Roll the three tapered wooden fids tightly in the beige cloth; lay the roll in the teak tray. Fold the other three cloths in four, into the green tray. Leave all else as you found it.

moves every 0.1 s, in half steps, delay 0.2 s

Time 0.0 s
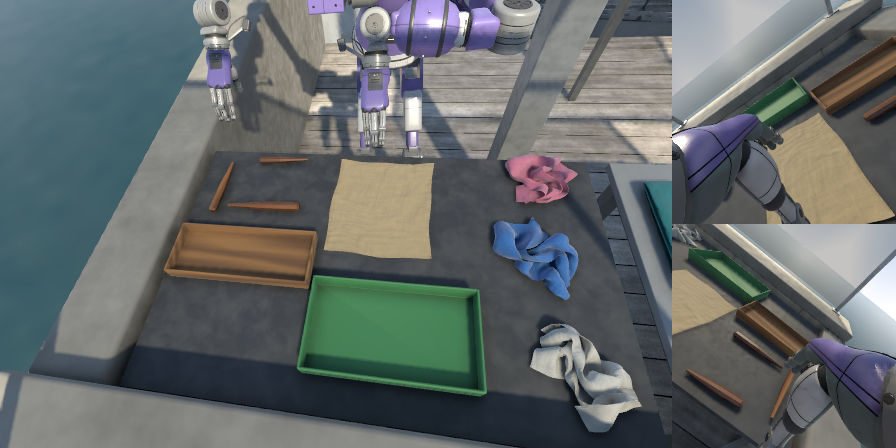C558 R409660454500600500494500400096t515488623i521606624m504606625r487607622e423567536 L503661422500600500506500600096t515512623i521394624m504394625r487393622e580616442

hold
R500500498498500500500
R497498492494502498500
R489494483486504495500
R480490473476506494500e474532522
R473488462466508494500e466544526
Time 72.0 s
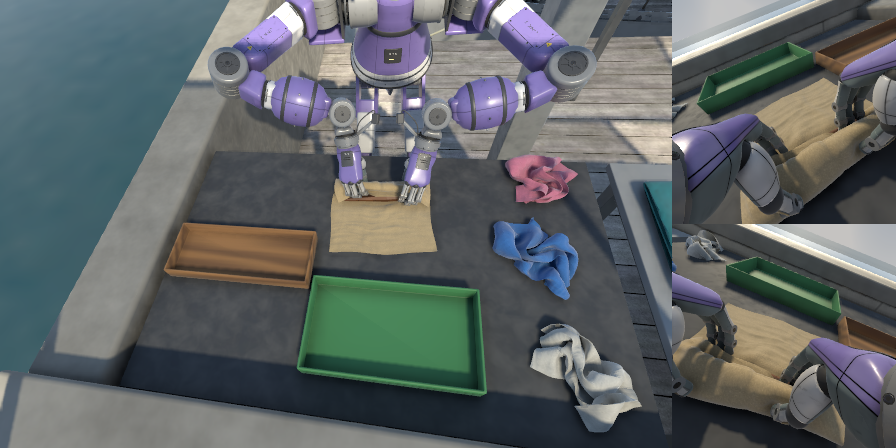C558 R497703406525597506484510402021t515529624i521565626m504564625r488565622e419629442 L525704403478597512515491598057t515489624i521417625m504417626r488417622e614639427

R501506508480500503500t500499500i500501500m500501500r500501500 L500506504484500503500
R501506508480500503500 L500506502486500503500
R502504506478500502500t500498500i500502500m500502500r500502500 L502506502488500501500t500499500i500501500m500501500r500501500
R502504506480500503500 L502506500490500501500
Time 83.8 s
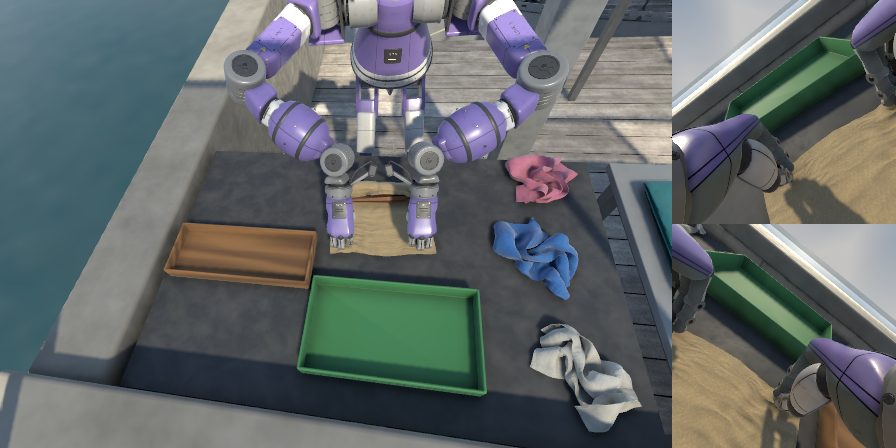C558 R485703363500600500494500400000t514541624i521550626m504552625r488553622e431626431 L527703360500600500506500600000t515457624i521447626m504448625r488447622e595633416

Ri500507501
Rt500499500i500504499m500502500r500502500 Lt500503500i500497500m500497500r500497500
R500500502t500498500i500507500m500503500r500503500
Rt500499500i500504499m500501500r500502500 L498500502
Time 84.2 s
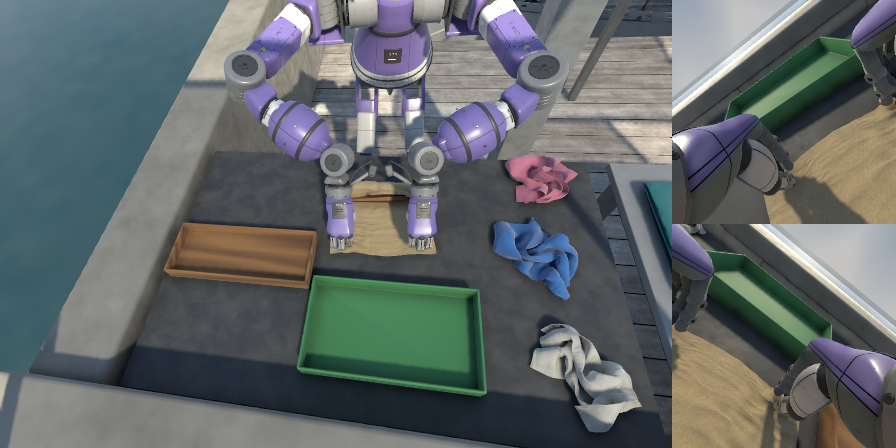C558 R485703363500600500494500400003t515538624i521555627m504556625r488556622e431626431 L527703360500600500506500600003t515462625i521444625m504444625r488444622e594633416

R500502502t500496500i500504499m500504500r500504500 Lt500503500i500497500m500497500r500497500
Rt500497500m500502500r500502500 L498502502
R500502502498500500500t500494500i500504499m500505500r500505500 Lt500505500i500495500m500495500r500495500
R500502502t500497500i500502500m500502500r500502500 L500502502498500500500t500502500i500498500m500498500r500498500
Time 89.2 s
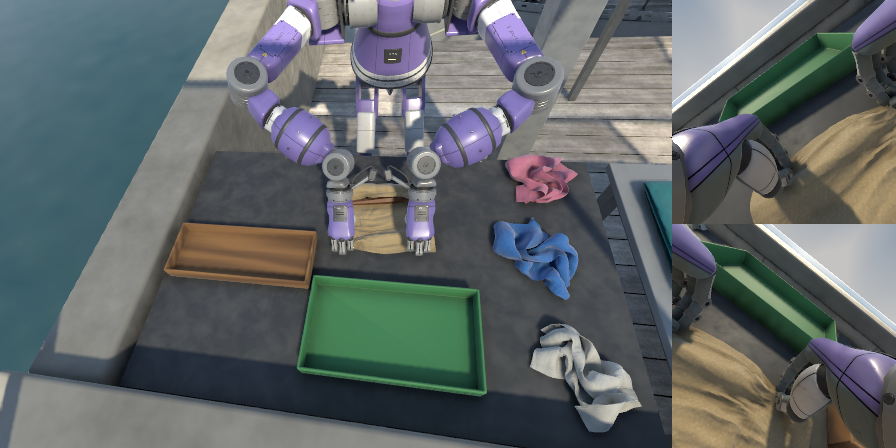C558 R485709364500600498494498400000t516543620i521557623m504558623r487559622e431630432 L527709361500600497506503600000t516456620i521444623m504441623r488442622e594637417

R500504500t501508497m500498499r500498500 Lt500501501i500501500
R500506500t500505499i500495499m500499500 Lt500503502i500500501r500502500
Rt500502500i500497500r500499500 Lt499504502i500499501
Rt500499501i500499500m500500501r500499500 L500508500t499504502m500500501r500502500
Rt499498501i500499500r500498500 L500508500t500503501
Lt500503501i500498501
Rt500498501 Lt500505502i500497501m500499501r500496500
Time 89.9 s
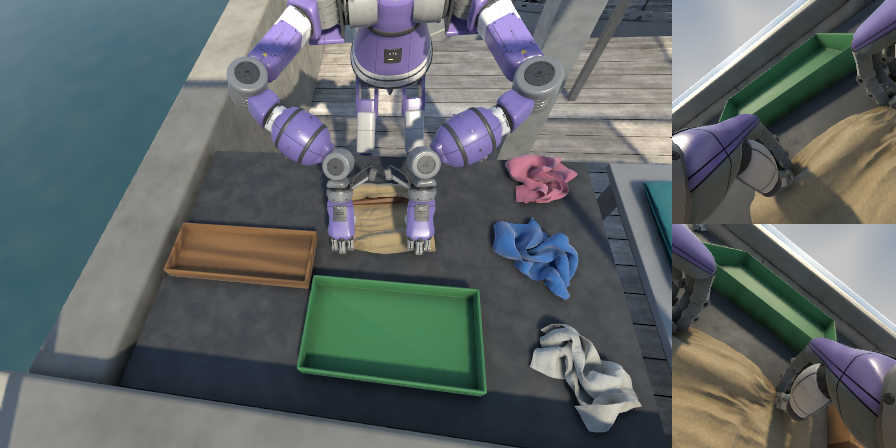C558 R485709364500600497493497400000t516543621i521557624m504557624r487556622e431630432 L527708361500600497506503600000t515459623i521445624m504443624r488446622e594637417

Rt500504499i500496499m500499500 L500506502
R500506500t501511496i499492498m500497499 Lt499505502r500498500
Rt501513494i499491497m500496498 Lt500499500i500499500r500503500
Rt501514494i499490496m500496498r500499500 Lt501492497i500505499m500503499r500505500
Lt502485494i500509497m500505498
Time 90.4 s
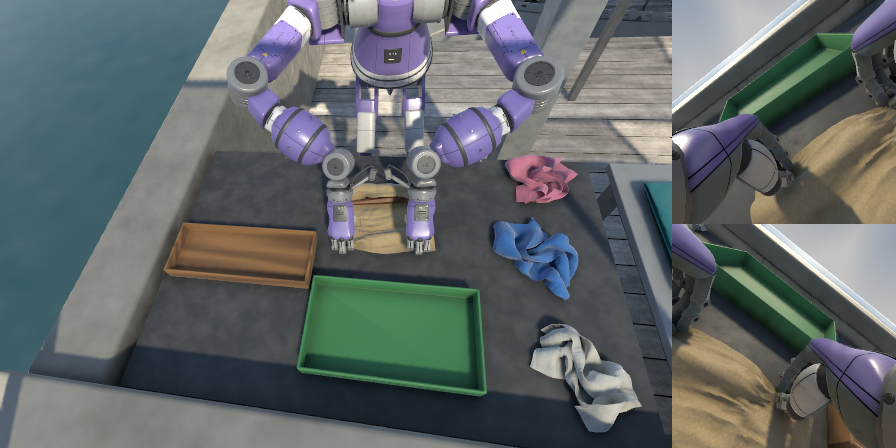C558 R485709364500600497493497400000t516544622i521557624m504556624r488554622e431630432 L526708361500600497506503600001t515460623i521444625m504443625r488443622e594637417

Rm500496499
Lt502486494i499509497m500504499
Rt502514494 Lt502486494i499509496
Rr500499500 L500506500i499510496
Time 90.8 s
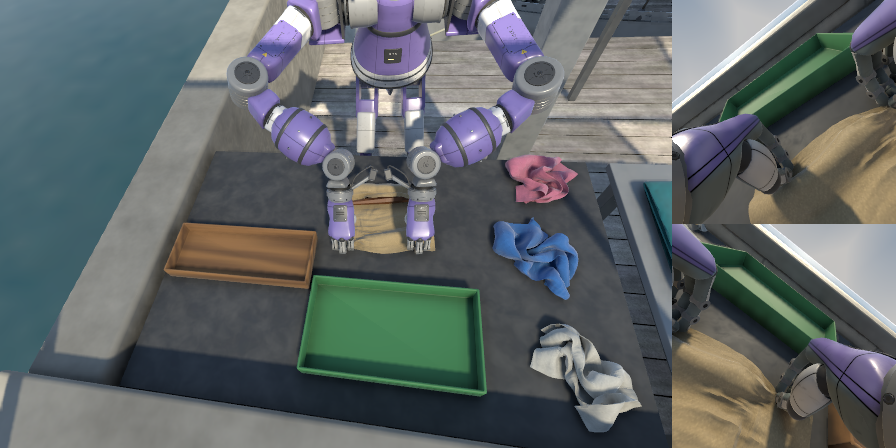C558 R485709364500600497494497400000t515544622i521556624m504555624r488553622e431630432 L527708361500600497506503600000t515454622i521446624m504447623r488448622e594637417

Ri500490497 Lt503486494m500503499r500501500
R500500498500500500500 L500500498500500500500t500506503i500499501m500500502r500504500
Rm501496498 Lt500503503i500502501m500502502r500505500
Rt502513494i499489496m501495498r500499500 Lm500503501
R500502500 L500502500t500497500i500504500m500505500
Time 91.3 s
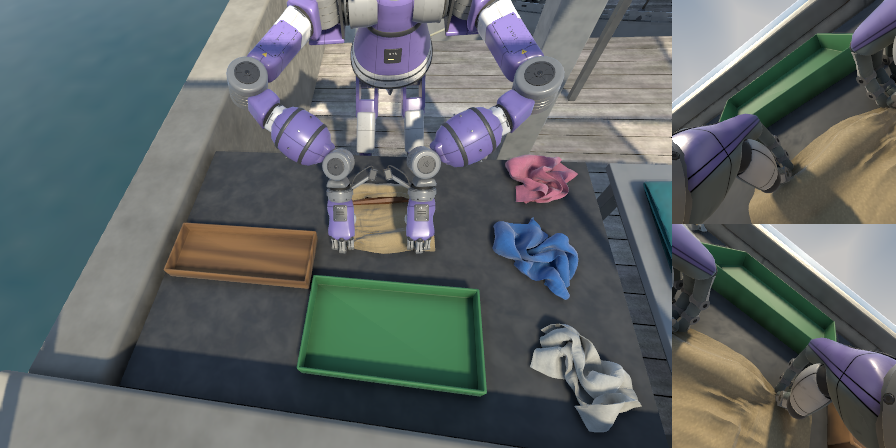C558 R485708363500600497494497400000t516548620i521554624m504554624r488552622e431630432 L526708361500600497506503600000t515456623i521445625m504448625r488450622e594637417

Lt500496500i500505500
Li500506499
Lt501497500i500504499m500498500r500496500
L500500502t501506499i500494500m500492499r500491500
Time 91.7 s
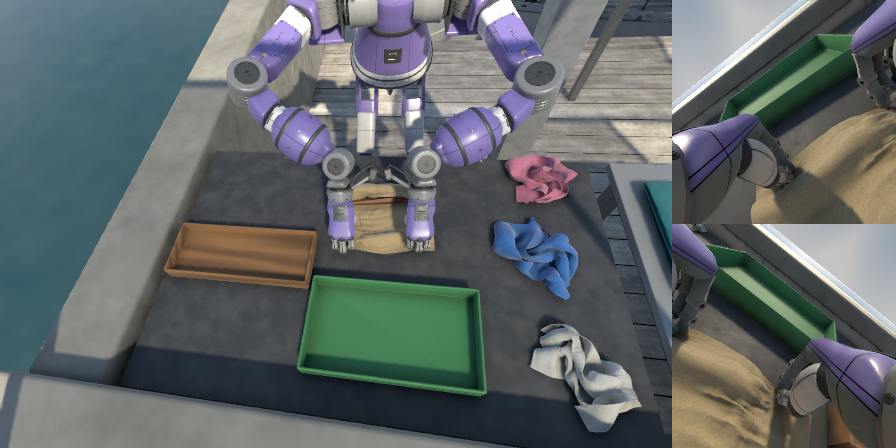C558 R485708363500600497494497400000t516549620i521555625m504554624r488552622e431630432 L526708361500600497506503600000t514457625i521447626m504451626r488453622e594637417

L500494502t501505499i500497500m500496500r500496500
L502486500t501505498i500499499m501495500r500496500
L502480500t500502499m501500500
L500482500t500505500i500496499m500494500r500493500
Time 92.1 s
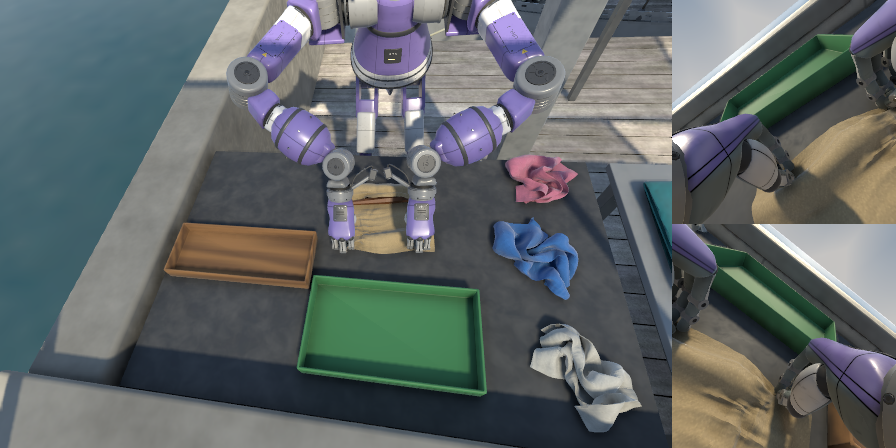C558 R485708363500600497494497400000t516548620i521555625m504554624r488552622e431630432 L526707361500600497506503600001t515461624i521444626m504446625r488447622e594637417

L500488502t500502501i500498500m500498500r500497500
Lt500507501i500492500m500493500r500492500
L500498502t500501500i500498500m500499500r500498500
L500500504498500500500t500506500i500493500m500494500r500493500
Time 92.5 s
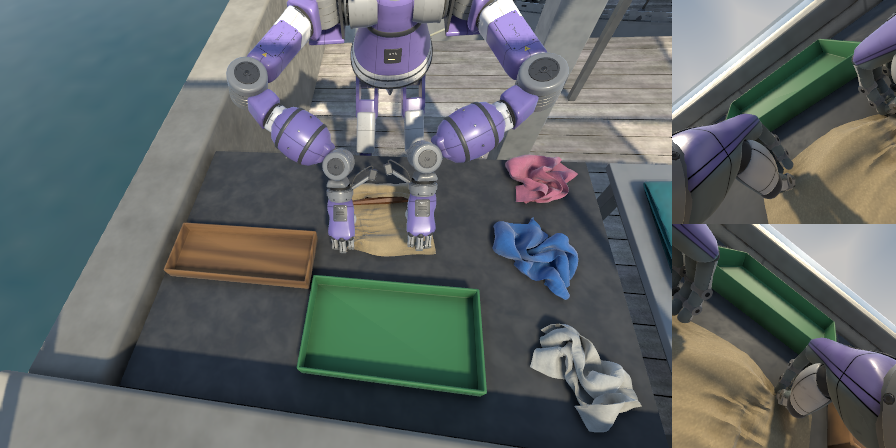C558 R485708363500600497494497400000t516548620i521555625m504554624r488552622e431630432 L527704361500600497507503600007t515464624i521443625m504442625r488442622e595635417

Lt500501500i500499500m500499500r500500499
L502502504t500506500i500494500m500494500r500495500
L500500504t500501500i500499500m500499500r500499500
L500500506t500506500i500494500m500494500r500494500
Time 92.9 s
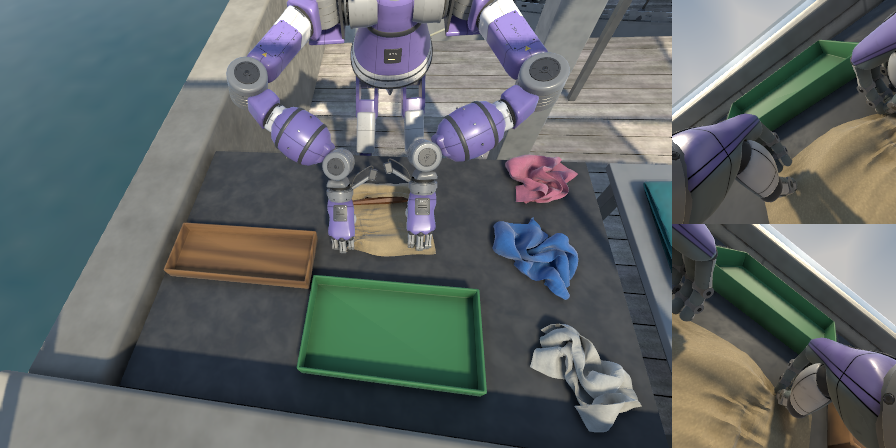C558 R485708363500600497494497400000t516548620i521555625m504554624r488552622e431630432 L527704362500600496506504600016t515469625i521437625m504438625r488437621e596635417

L500502506498500502500t500501500i500499500m500499500r500499500
L500508506t500506500i500494500m500494500r500494500
L500518506498500500500t500506500i500495500m500495500r500494500
L500520504m500495500
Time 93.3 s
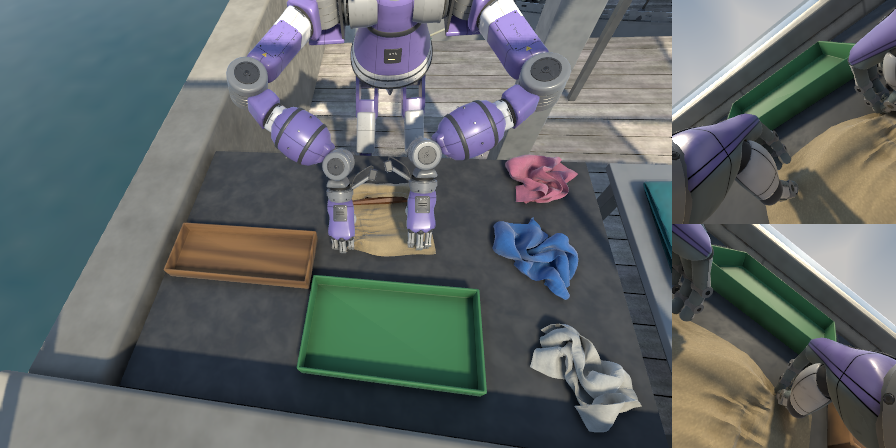C558 R485708363500600497494497400000t516548620i521555625m504554624r488552622e431630432 L527704363499600495506505600024t515473625i521433625m504433625r488433622e596635417

L500518502
L500510500
hold
hold
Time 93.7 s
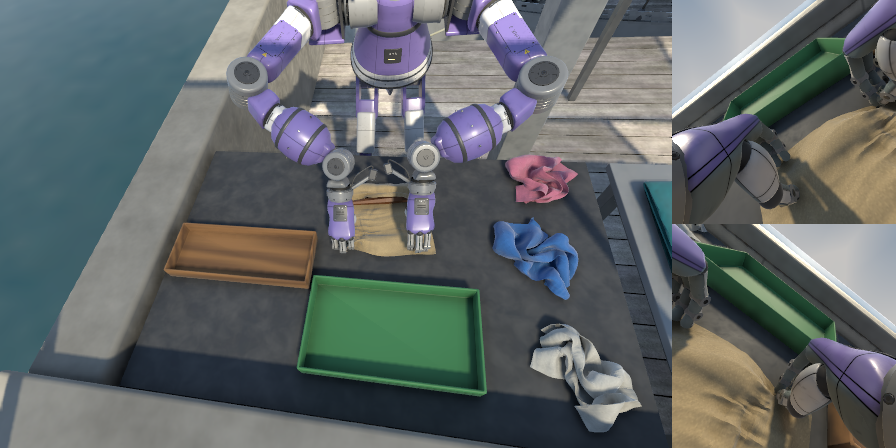C558 R485708363500600497494497400000t516548620i521555625m504554624r488552622e431630432 L527707364500600494506506600035t515478624i521428625m504428625r488427622e596638418

hold
L500502500
L500504500
L500508500t500501500
L500510500
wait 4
Lt501500500r500503500
Lt501495499i499503499m500502499r500506500
L502508500t501489498i499506499m500504499r500506500
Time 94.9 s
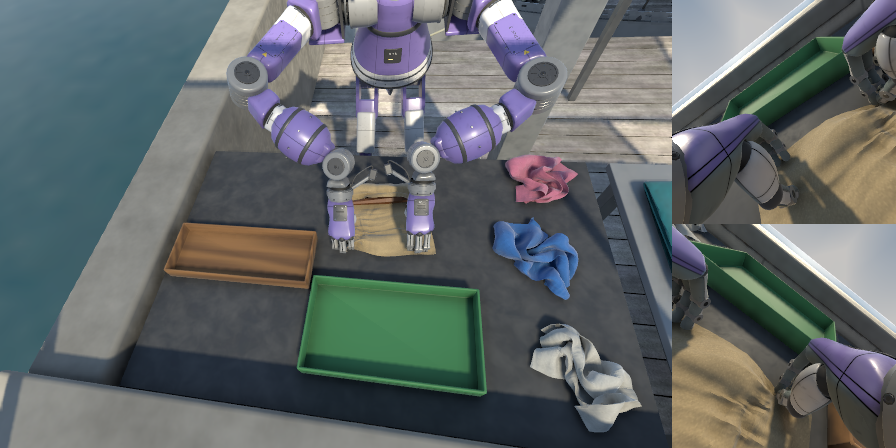C558 R485708363500600497494497400000t516549620i521555625m504554624r488552622e431630432 L527708364499600495506505600035t514478624i521428625m504428625r488427622e596638418

Lt502481496i499510498m500506499
Lt502477493i500512497m500506498
Lt502483495i500510498m500506499r500502500
L500504498t500495499i500504499r500504500
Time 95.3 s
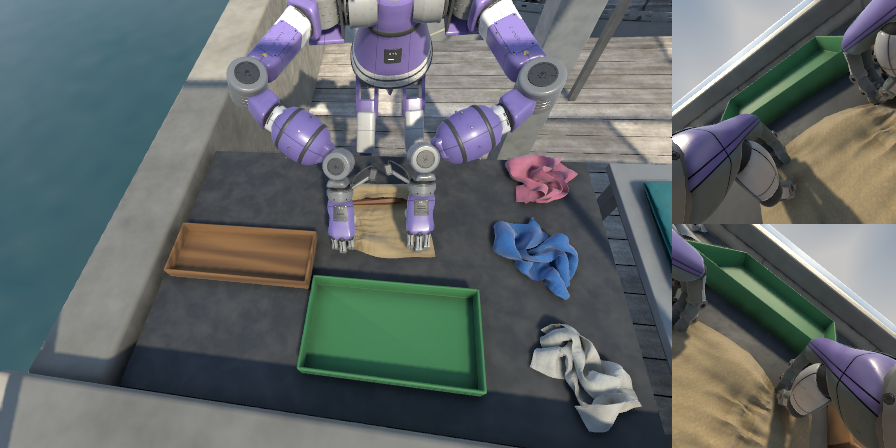C558 R485708363500600497494497400000t516549620i521555625m504554624r488552622e431630432 L527708364500600495507505600017t516466622i520436624m504433624r488433622e596638418

L500504500t498518506i500491503m500497502r500498500
L500506500t498517506i500492503m500497502r500499500
L500508500i501493503r500498500
Lt499508503m500498501r500502500
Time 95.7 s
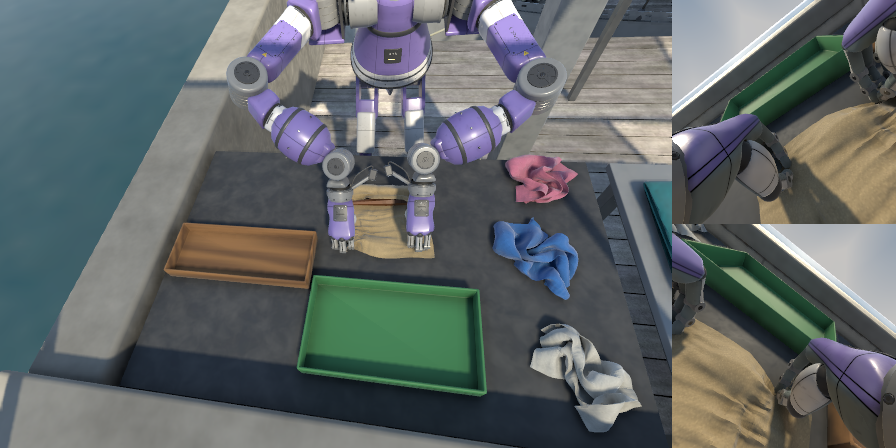C558 R485708363500600497494497400000t516549620i521555625m504554624r488552622e431630432 L527709364499600494506506600009t516461621i520439623m504436624r488434622e596639418

L500512502t500501501i501500500m500501500r500505500
Lt500495499i500503499m500502499r500505500
L500510502t501494499i500504499
Lt501491497i499506498m500503499
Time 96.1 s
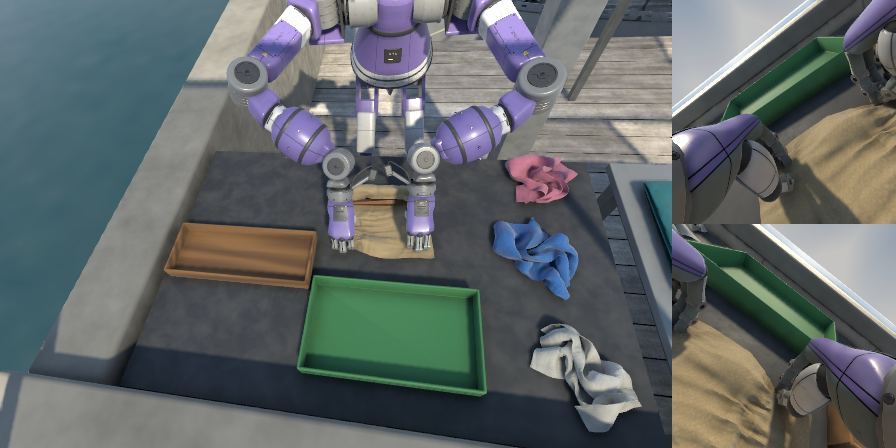C558 R485708363500600497494497400000t516549620i521555625m504554624r488552622e431630432 L527708364499600494506506600012t516463622i521437625m504435625r488435622e596639418

Lt502487495i499509497m500505499r500501500
Lt501487495i499508497m500505499r500502500
Li500507498
L502508502t501492497m500503500r500502500
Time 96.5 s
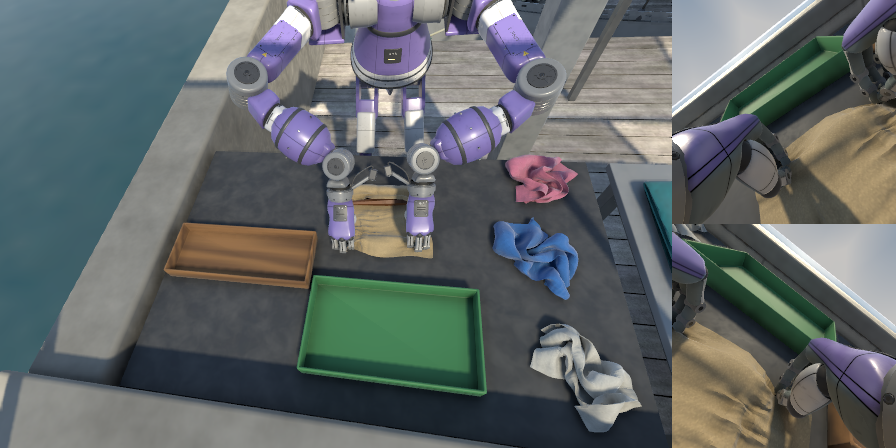C558 R485708363500600497494497400000t516549620i521555625m504554624r488552622e431630432 L527709364499600494506506600000t516453619i520443623m504439623r488439622e596639418

Lt502493497i500508498m500503500r500502500
Lt502492497i499509498r500502500
Li499510497m500503499r500502500
Lt502491496r500502500
